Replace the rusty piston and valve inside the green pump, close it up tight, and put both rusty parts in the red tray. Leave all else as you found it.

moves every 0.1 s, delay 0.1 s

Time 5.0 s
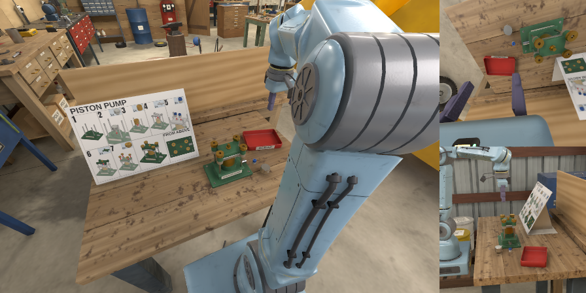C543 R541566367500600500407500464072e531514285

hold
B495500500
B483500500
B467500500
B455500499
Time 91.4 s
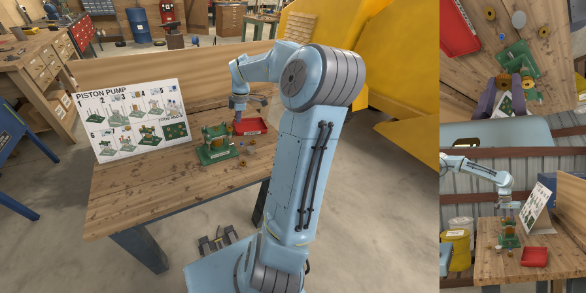C543 R522598395500600500494500400026e539524318

R535506501500553500500
R535507502500553500500e506500499
R535508501500554500500e506501501
R535511501500553500500e505502502
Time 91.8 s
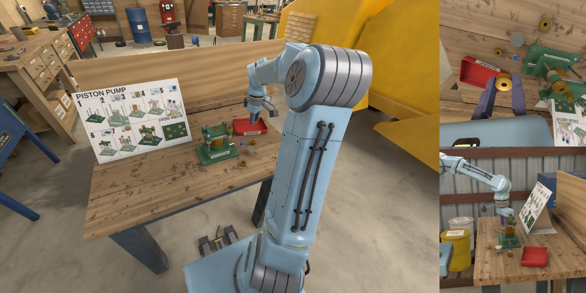C543 R537601395500600500424500435026e541524317

R529522501500544500500
R522534501500533500500
R512544501500519500500
R505550501500508499500
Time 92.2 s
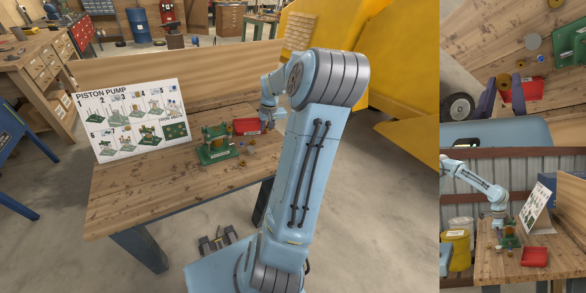C543 R549613395500600500401500489026e543526320

R501550501500503499500
R500545500
R500532499
R500518500
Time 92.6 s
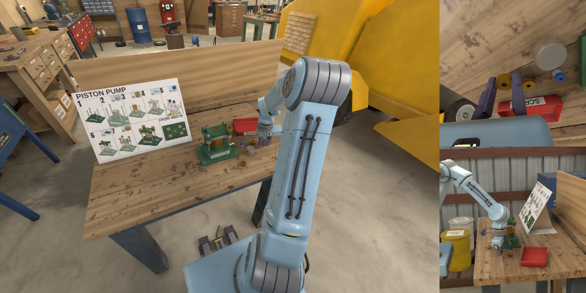C543 R550634395500600499400500493026e545531329

R500512500
R500509500
hold
hold
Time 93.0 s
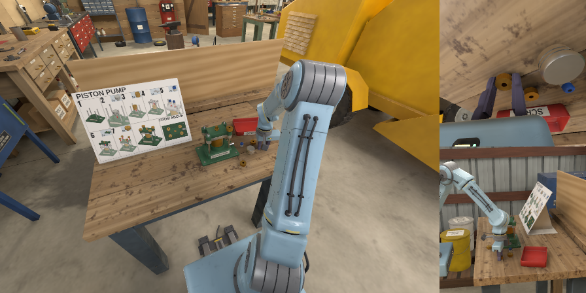C543 R550639395500600500400500493026e546534333

R500500500
hold
hold
R500501500
R500502500
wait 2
R500502500500500501512
hold
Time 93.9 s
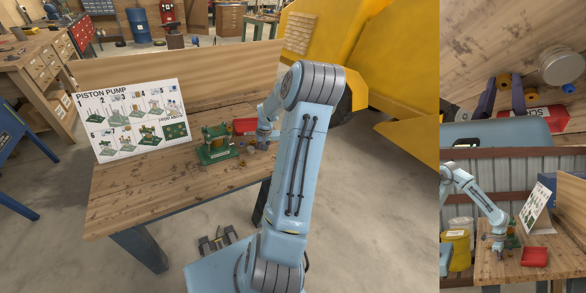C543 R550639395501600500400501493026e546534333

R500502500
hold
R499496500
R498489500
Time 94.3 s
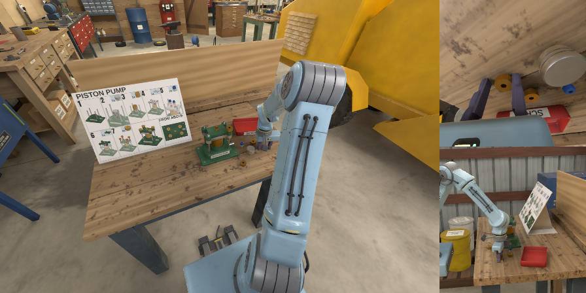C543 R549639395500600500400500493039e546534333

R497475500
R498460500
R498452499500506500500
R495454498500517500500
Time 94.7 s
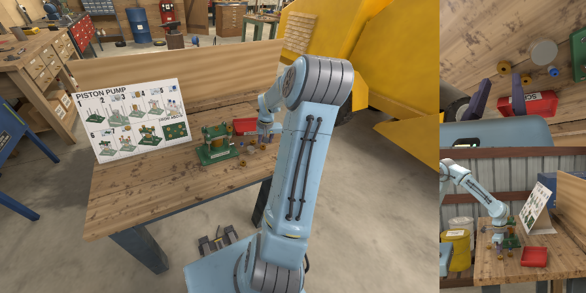C543 R548626395500600500400500494039e544530328

R490462497500529500500
R486474497500541500500
R484484497500547500500
R483488497500549500500
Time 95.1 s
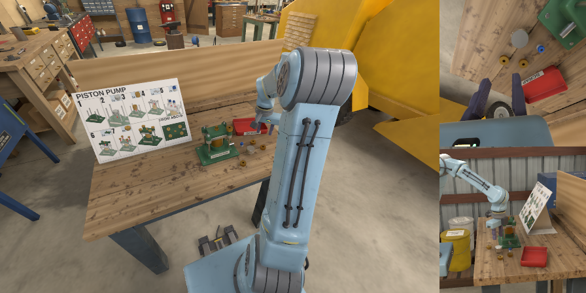C543 R544611394500600500410500543039e538525320

R483488496500551500500
R484489496500550501500e490496493
R484489496500549501500
R484488496500549501500
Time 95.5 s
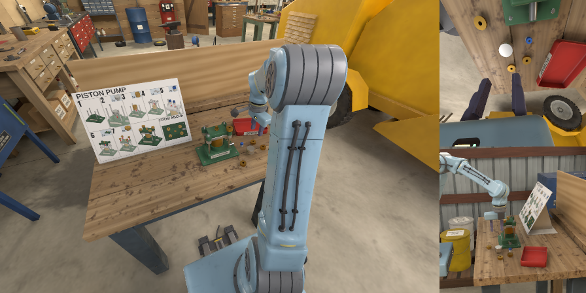C543 R537607393500600500456500590039e532523317

R483489496500548500500
R485489496500548500500
R485489496500547501500
R484489496500548501500
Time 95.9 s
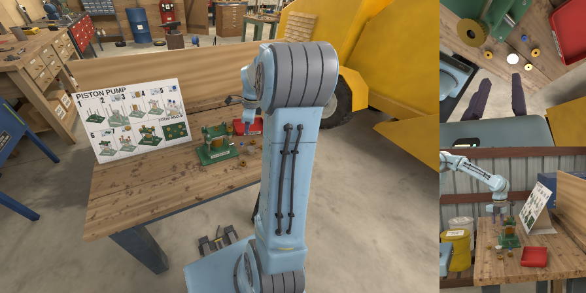C543 R530602391501600500527500596039e527522314

R484489496500548500500
R484489496500549500500
R484489496500549501500
R484489496500548501500
